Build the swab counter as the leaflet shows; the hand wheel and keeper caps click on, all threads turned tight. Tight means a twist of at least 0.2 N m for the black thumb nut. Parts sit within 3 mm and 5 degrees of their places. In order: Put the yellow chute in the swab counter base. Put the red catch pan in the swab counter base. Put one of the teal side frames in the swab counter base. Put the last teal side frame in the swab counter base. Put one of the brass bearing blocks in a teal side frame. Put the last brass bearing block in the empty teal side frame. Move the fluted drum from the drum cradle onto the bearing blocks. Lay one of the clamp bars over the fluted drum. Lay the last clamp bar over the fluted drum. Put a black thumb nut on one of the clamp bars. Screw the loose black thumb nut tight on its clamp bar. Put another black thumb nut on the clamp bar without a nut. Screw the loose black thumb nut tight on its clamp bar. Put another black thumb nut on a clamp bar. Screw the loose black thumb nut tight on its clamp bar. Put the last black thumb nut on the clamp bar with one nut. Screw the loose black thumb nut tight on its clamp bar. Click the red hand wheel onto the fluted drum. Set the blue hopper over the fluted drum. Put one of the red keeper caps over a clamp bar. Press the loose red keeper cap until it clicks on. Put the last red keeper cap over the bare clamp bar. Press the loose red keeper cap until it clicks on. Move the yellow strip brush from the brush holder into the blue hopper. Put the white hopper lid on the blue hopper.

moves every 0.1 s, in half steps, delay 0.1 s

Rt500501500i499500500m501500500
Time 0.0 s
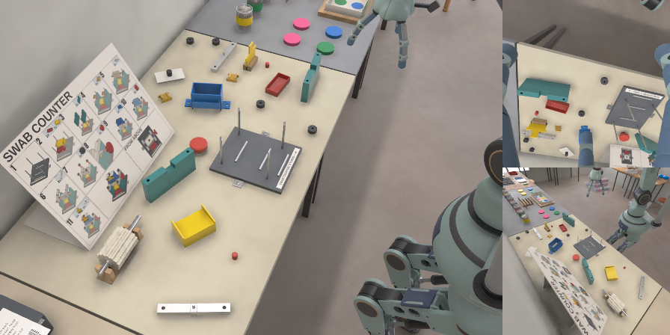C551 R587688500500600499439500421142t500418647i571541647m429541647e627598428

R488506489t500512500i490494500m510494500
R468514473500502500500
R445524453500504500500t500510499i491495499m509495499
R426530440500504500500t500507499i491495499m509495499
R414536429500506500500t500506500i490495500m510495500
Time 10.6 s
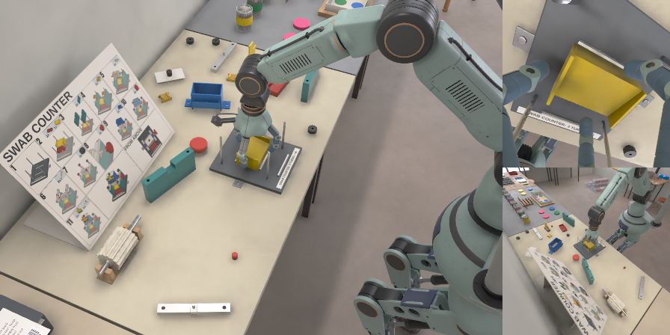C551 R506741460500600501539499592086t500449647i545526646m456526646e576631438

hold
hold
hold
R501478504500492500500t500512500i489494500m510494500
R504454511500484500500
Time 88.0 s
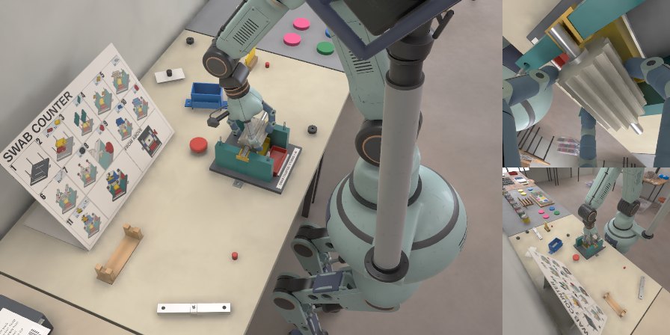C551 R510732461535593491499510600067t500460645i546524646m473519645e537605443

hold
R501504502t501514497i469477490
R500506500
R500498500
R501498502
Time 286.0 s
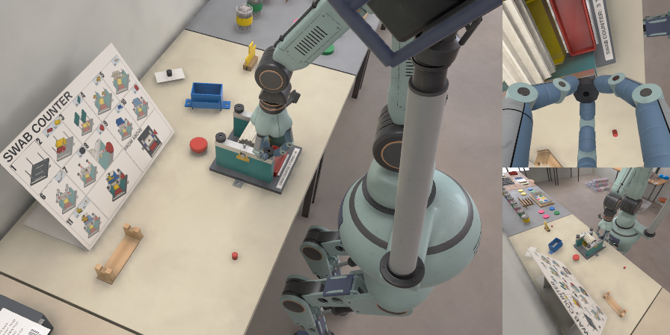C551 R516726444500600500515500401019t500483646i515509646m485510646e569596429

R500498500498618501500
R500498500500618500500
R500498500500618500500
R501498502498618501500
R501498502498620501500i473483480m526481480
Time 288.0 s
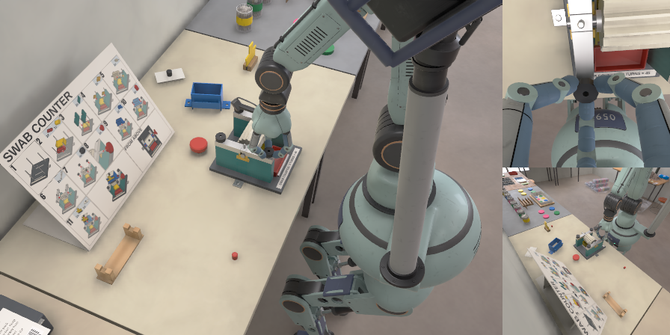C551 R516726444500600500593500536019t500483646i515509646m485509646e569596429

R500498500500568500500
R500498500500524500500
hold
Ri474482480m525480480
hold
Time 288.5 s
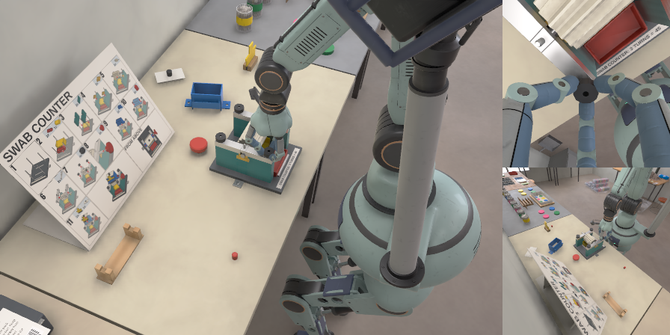C551 R516726444500600500600500496019t500482646i515509646m485509646e569596429

hold
R500496500
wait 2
R500496500500498500500t500512494i486490491m514489491
R500496500500488500500t500500501i499500500m501500500
R498496501500450500500t500498500i502501500m498501500
R498496501500410500500t500496500i503502500m497502500
R500498500500388500500t500494499i506502499m495503499
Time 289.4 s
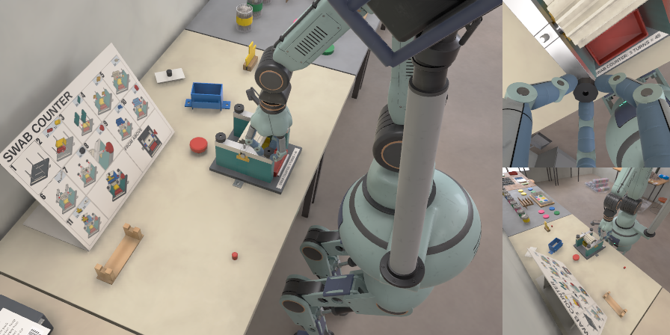C551 R516726444500600500597500523024t500480647i517511646m482510647e569596429

R502500499500386500500t500493500i506503500m494504500
R502500499500384500500t500496500m496502500
R500500500500380500500i502501501
R500500500500382500500
R500500500500380500500
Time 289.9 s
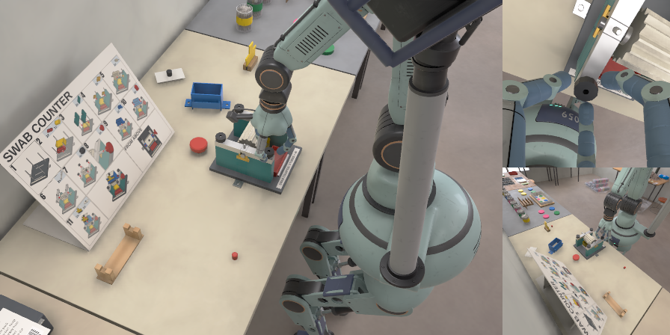C551 R516726444500600500524500597037t500474646i523513646m477513646e570596429

R500500500500380500500
R500500500500382500500
R500500500503382501500
R500500500503382501500
R500500500500382500500
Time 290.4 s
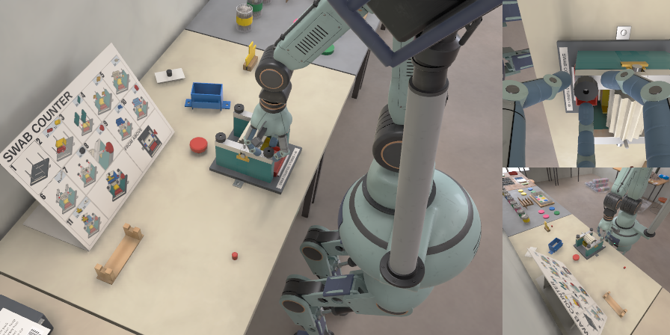C551 R516725444499600500422499563037t500474646i523513647m477513646e570596429

R500500500500384500500
R500500500502382499500
R500500500502380499500
R500500500500380500500
R500500500500382500500
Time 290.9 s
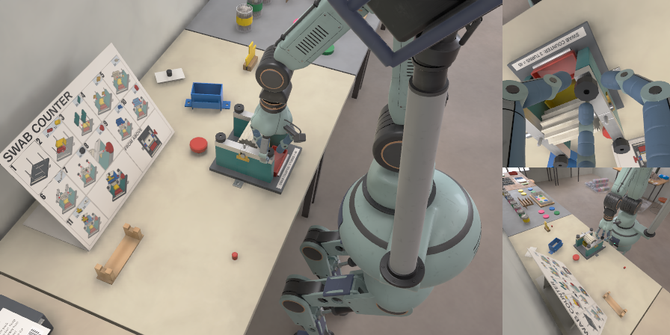C551 R516725444500600499409499458037t500474646i523513647m477513646e570596429

R500500500502382499500
R500500500502380499500
R500500500500382500500
R500500500500380500500
R500500500503382501500
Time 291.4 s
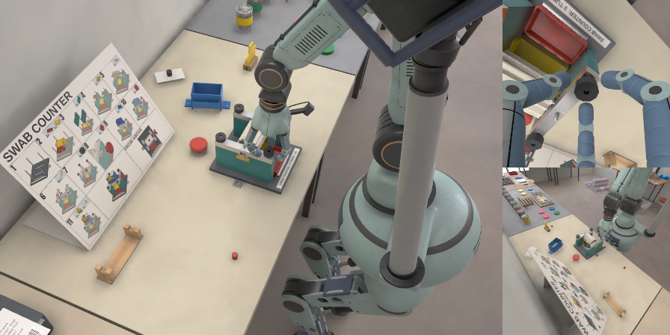C551 R516725444500600499499499400037t500474646i523513647m477513646e569596429

R500500500503384501500
R500500500500380500500
R500500500500390500500
R500500500500432500500
hold
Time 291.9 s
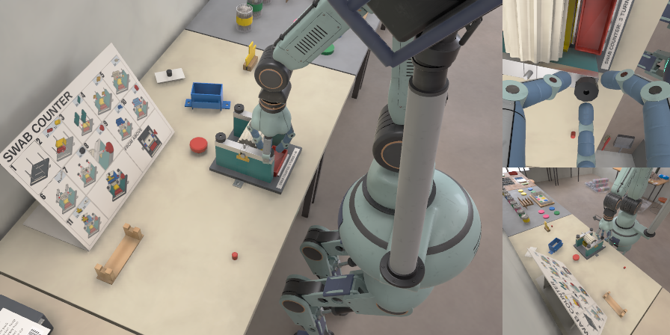C551 R516725444500600500586500449037t500474646i523513647m477513646e569596429

hold
R500500500500500500500
hold
Rt500505501i495497500m504498501
R500502500t500511501i489494500m510495501
R500504500502502499500t500512500i489494500m510494500
Rt500504498i495497498m505497498
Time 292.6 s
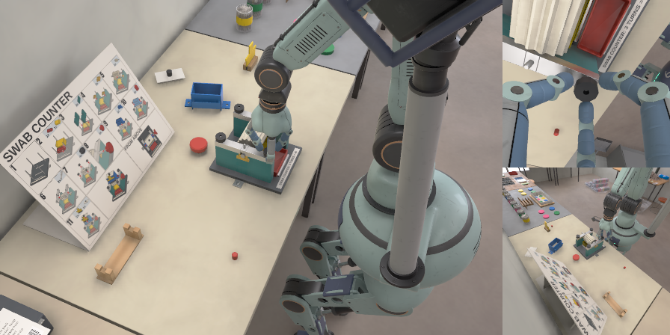C551 R516726444500600500588500452024t500480647i517510647m482510647e569596429

R500502500500508500500t500510494i486492491m513492492
R500502500500550500500t500519489i476486483m523486484
R500500500500594500500m522487485
R500500500500614500500
R500500500500618500500t500520489i474487483m524485483
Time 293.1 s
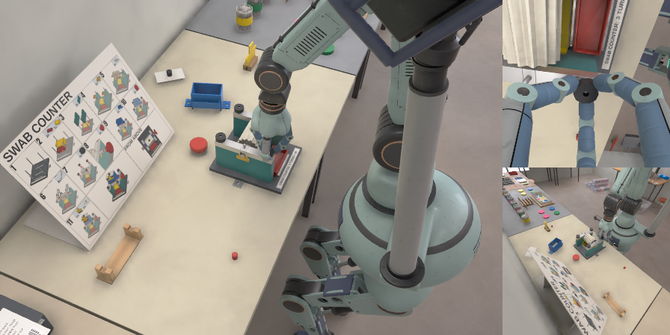C551 R516726444501600500556500417019t500482646i516508646m485509646e568596429

R498498501500618500500t500522488i472486480m526484481
R498498501501616502500t500523487i470485479m527483480
R500500500501620502500
R498498501498620501500
R498498501498616501500
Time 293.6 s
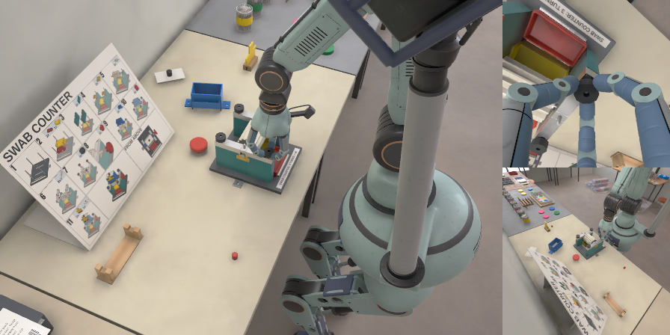C551 R516726444500600500450500414019t500483646i516508646m485510646e569596429

R498500501500614500500
R499498503500584500500
R499498503501556502500t500522487i469486478m527482479
R499498503501542502500
R499498503500538500500
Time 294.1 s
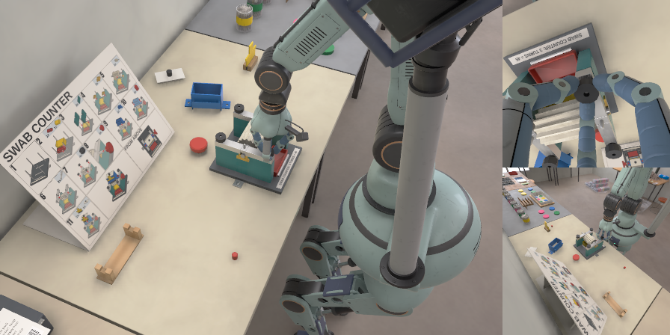C551 R516726444500600500403500477019t500483646i516507646m485510646e569596429

R499498503500538500500
R499498503500544500500
R499498503500572500500
R499498503501602502500i469487478m526481479
R499498503501618502500
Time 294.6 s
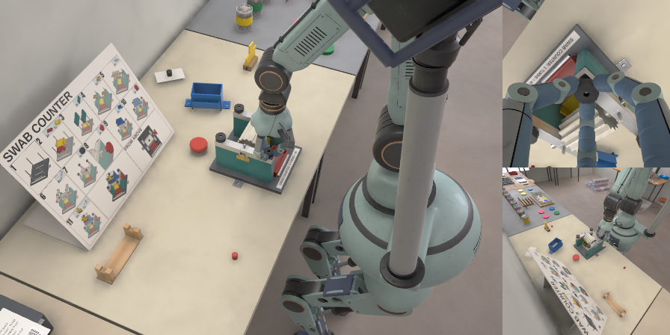C551 R516726444500600500405500530019t500483646i516508646m485510646e569596429

R501498502500620500500
R501498502498618501500
R501498504501616502500
R501498502500618500500
R501498502500616500500
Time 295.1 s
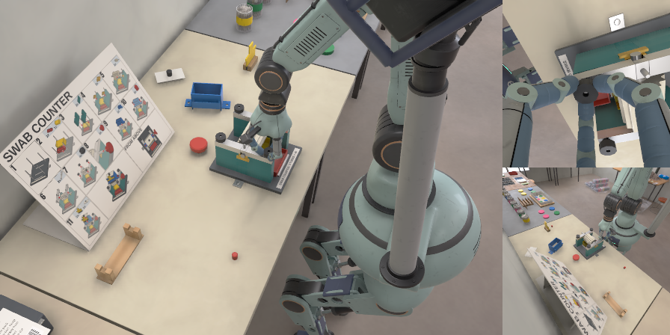C551 R516726444500600500485500599019t500483646i515508646m484509646e568596429

R503498501500620500500
R503498501501620502500
R503498501500616500500
R502498499500616500500
R502498499500620500500
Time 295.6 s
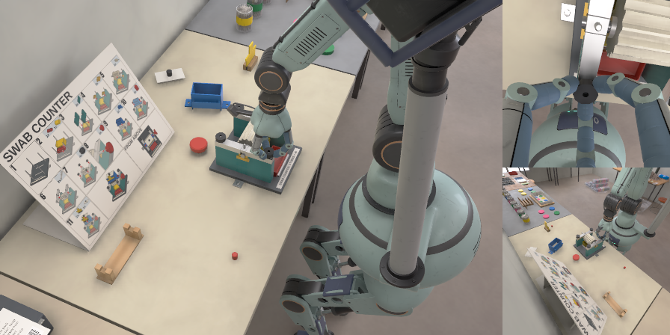C551 R516726444501600500583499556019t500483646i514508645m484508646e568596429

R502498499500612500500
R502498499500570500500i471487479m528483479
R500498500500524500500
hold
Rt500517491i477490485m523487485
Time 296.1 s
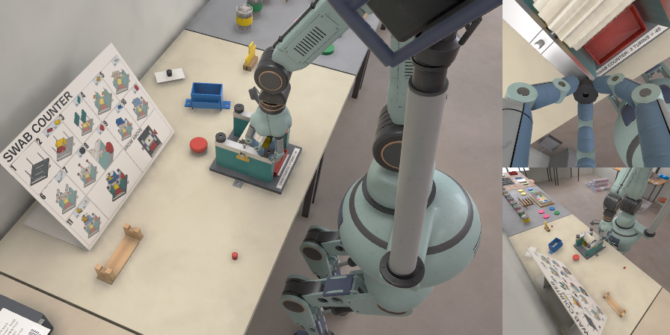C551 R516727444501600500600499494019t500483645i514509645m483508646e568596429

Rt500512494i484493491m516491491
R501498497500496500500t500504498i494497497m506496497
R501498497500488500500t500499500i501500500m499500500
R500498500500450500500t500497500i502501500m498501500
R500498500500410500500t500496500i504502500m496502500
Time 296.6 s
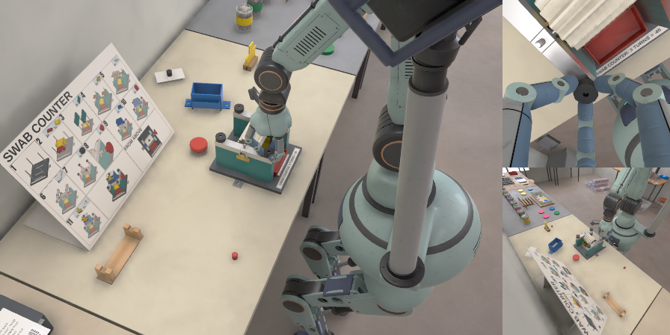C551 R516726444501600500600499504023t500481646i516510646m482509646e568596429

R500500500500390500500t500494500i507504500m495504500
R500500500500384500500t500495500i506503500m496504500
R500500500500382500500
R500500500500380500500m500501500
R500500500500382500500t500499501i501500501
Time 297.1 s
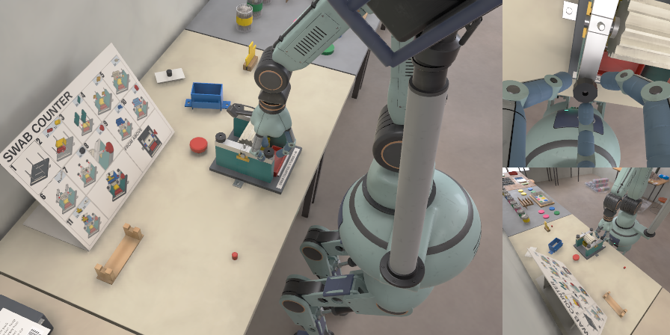C551 R516726444500600500546500589036t500474646i522513646m477513646e569596429

R500500500500382500500
R500500500500380500500
R500500500500380500500
R500500500500384500500
R500500500500380500500
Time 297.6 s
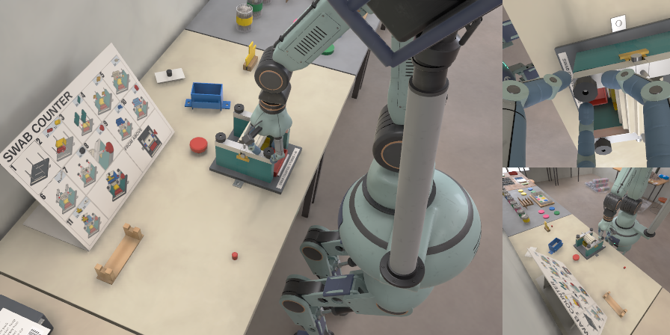C551 R516726444500600500440500580037t500473647i523513647m477513646e569596429

R500500500500380500500
R500500500500382500500
R500500500500382500500
R500500500502382499500
R500500500502380499500
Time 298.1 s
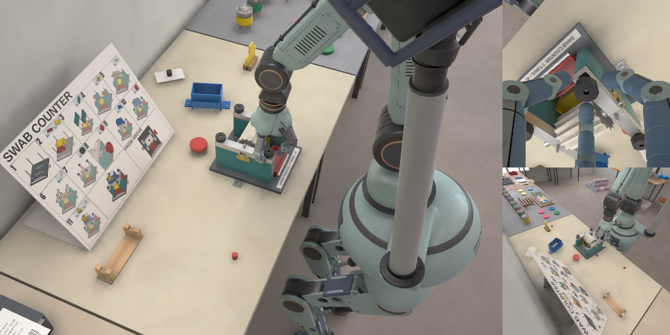C551 R516726444500600499402500482037t500473647i523513647m477513646e569596429

R500500500500378500500
R500500500500384500500
R500500500500384500500
R500500500500382500500
R500500500500380500500
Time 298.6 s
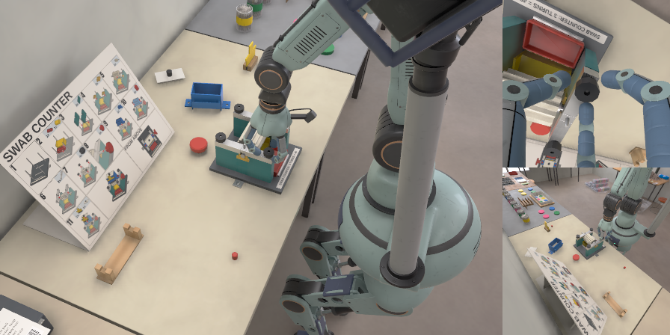C551 R516726444500600499475499403037t500473647i523513647m477513646e568596429

R500500500502382499500
R500500500502384499500
R500500500500382500500
R500500500500388500500
R500500500500430500500
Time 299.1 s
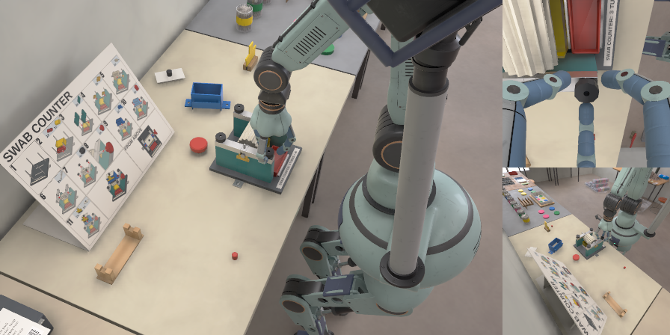C551 R516726444501600500576499435037t500473647i523513647m477513646e568596429

hold
hold
R500500500500500500500
hold
Rt500507500i494497500m504497501
Rt500513500i489494500m510494501
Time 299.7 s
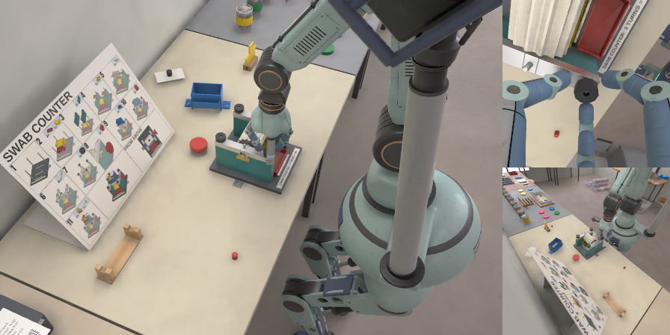C551 R516726444501600500588499452037t500473647i523513647m477513646e568596429

Rt500512500i489494500m510494500
Rt500505498i494497497m506497497
R502500499501510502500t500511493i486492491m515492491
R502502499501550502500t500520488i476486483m525486483
R502500499498594501500t500524486i472484479m529483479
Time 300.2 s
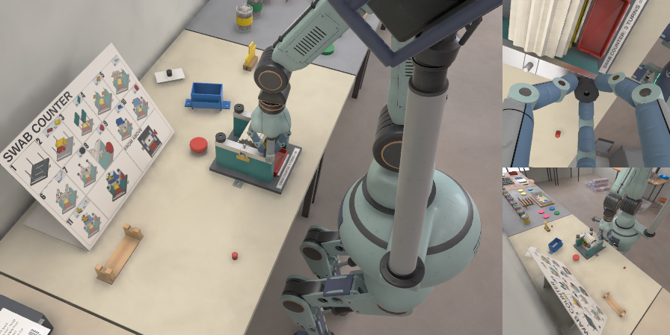C551 R516726444500600500584500445021t500482646i516509646m484510647e569596429

R502498499497616499500t500524486i471484479m529483479
R500498500500618500500m528484479
R500498500500618500500
R502498499498616501500
R500498500498616501500
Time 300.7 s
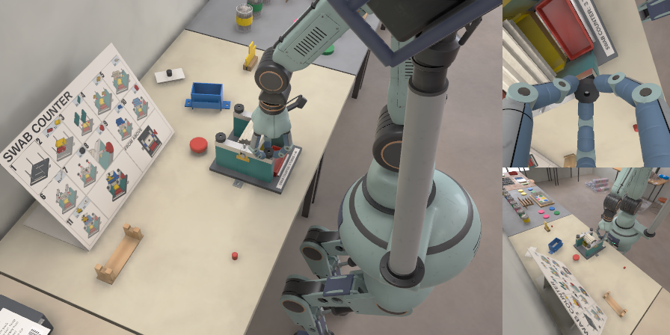C551 R516727444500600500491500400019t500483646i515509646m484508646e568596429

R500498500500616500500
R500498500500620500500
R500498500498616501500
R500498500498616501500
R500498500500618500500
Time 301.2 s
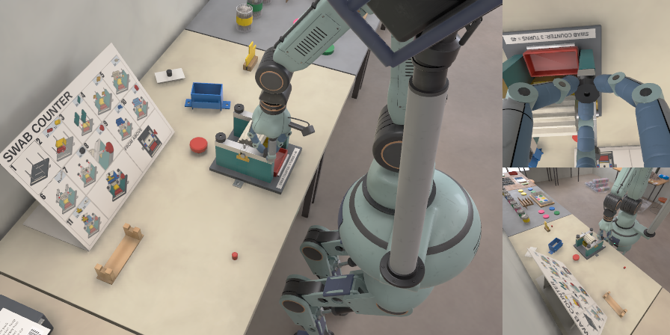C551 R516727444500600500407500464019t500483646i516509646m485508646e569596429

R498498501500618500500
R498498501498618501500
R498498501498620501500
R498498501500616500500
R498498501500620500500
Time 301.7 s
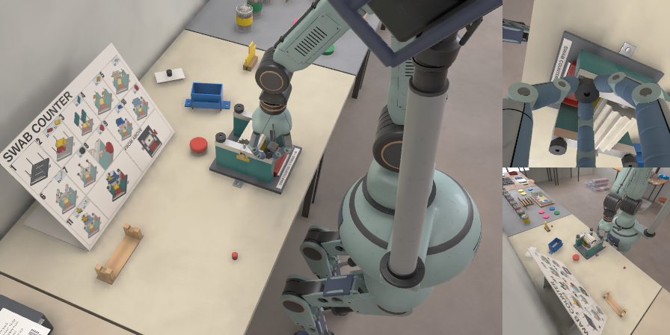C551 R516727444500600500427500568019t500483646i516508646m485508646e568596429

R499498503500620500500
R499498503501620502500
R501498502501618502500
R501498502498618501500
R501498502498616501500
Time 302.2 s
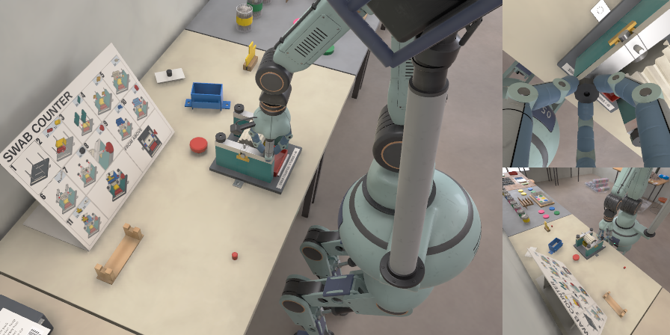C551 R516727444500600500530500595019t500483646i516508646m485508646e568596429

R501498502500618500500
R501498502500618500500
R501498502500618500500
R501498502500610500500
R501498502499568498500
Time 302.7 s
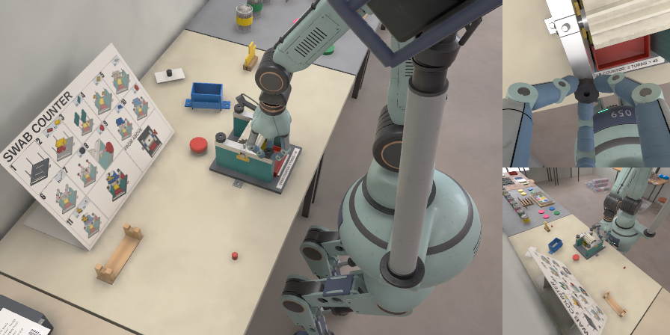C551 R516727444500600500599500517019t500483646i515509646m484508646e568596429

R501498502499526498500m528486480
hold
hold
R503496501500496500500t500518490i478486485m522488486
R503496501500486500500t500506497i492495496m508496496
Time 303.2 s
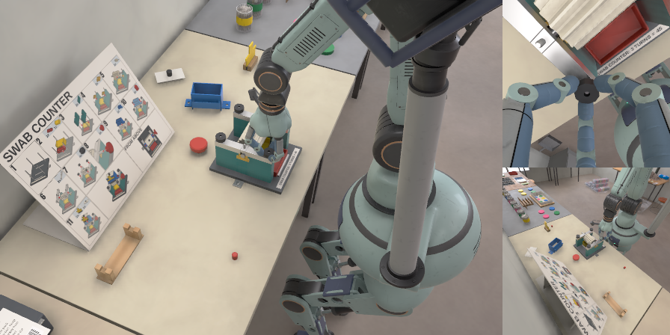C551 R516727444501600500600499496019t500483646i515509646m484508646e568596429

R503496501500448500500t500499500i501501500m499501500
R501496502500408500500t500497500i503502500m498502500
R500498500500388500500t500496500i504502500m497503500
R500500500500386500500t500493500i507503500m496504500
R500500500500382500500i505503500m496504500
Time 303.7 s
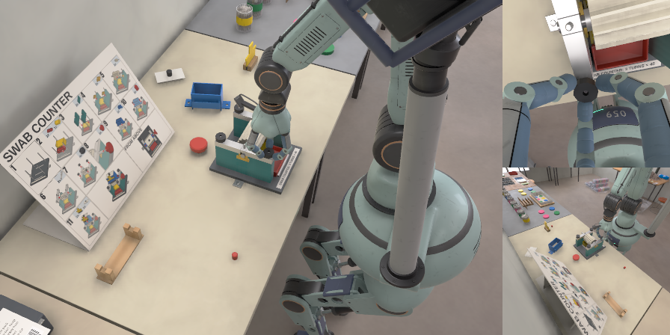C551 R516726444500600500579500561028t500478646i519511646m481510646e569596429

R500500500500380500500t500497500m497502500
R500500500500382500500
R500500500500380500500
R500500500500382500500
R500500500500382500500
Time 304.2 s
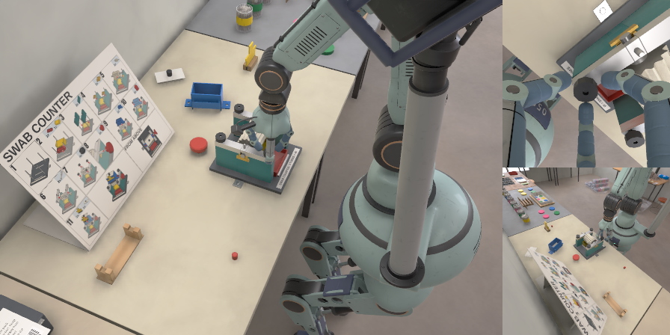C551 R516726444500600500479500598037t500474646i523513646m477513646e569596429

R500500500500382500500
R500500500500382500500
R500500500500382500500
R500500500500382500500
R500500500500380500500
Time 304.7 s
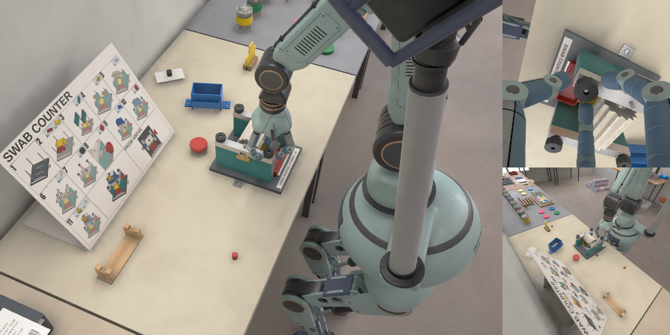C551 R516726444500600499403500524037t500474646i523513646m477513646e569596429

R500500500500382500500
R500500500501380502500
R500500500501380502500
R500500500502384499500
R500500500502380499500
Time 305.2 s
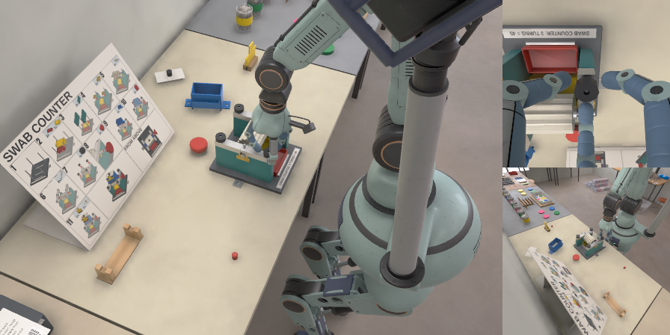C551 R516726444500600499437499423037t500474646i523513646m477513646e569596429

R500500500500382500500
R500500500500380500500
R500500500501380502500
R500500500501382502500
R500500500502384499500
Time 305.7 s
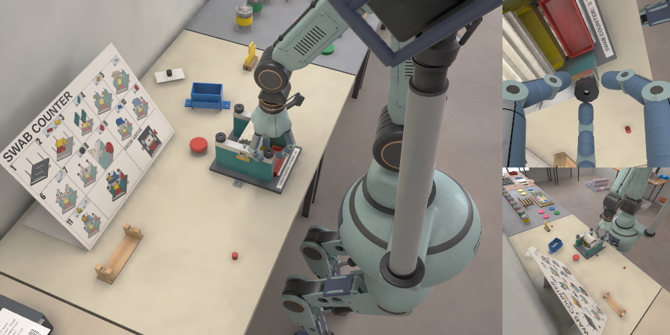C551 R516726444500600499543499410037t500474646i523513646m477513646e569596429

R500500500502390499500
R500500500500430500500
hold
hold
hold
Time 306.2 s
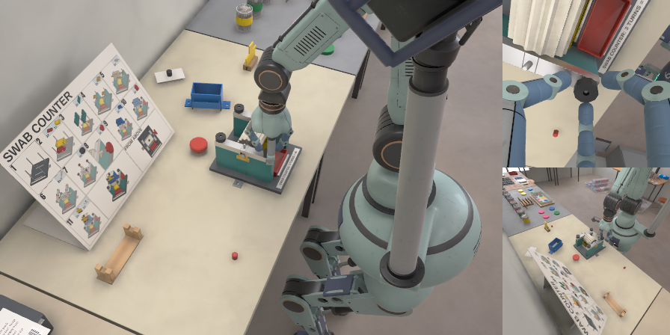C551 R516726444501600500588499453037t500474646i523513646m477513646e568596429

hold
hold
R500502500
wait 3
Rt500511500i491494500m510495500
hold
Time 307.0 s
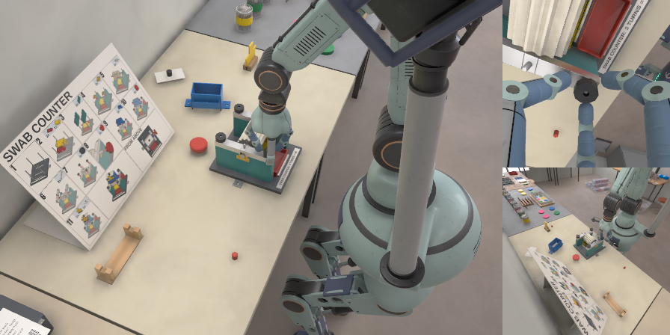C551 R516727444501600500588499453036t500474646i523513646m477513646e568596429

Rt500511500i490494500m510494500
Rt500503498i496498498m505497497
Rt500510494i488493492m514492491
Rt500517489i479488485m523487484
R500500500500508500500t500516491i481489487m521488486
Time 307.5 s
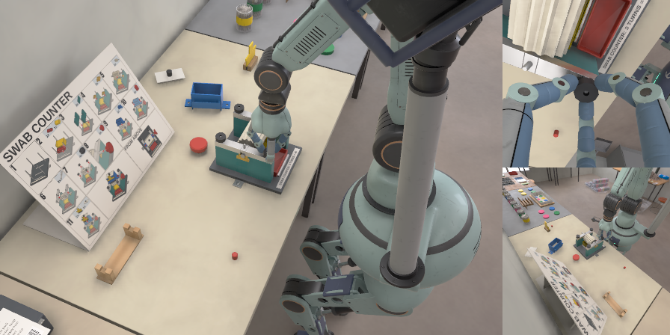C551 R516727444501600500588499453021t500482646i516509646m483509646e568596429

R500498500500546500500m520488487
R501498502500588500500
R501498502500604500500
R500498500500608500500t500517491i478488486m522487485
R502498499500612500500t500520489i475487483m525485482
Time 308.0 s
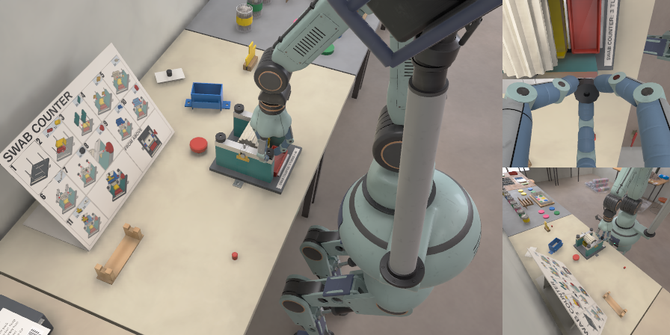C551 R516727444500600500542499409020t500483645i516508645m484509646e568596429

R502498499500612500500t500522487i473485480m527484480
R500498500500610500500
R500496500498608501500i473485481
R500496500498610501500
R500498500500610500500
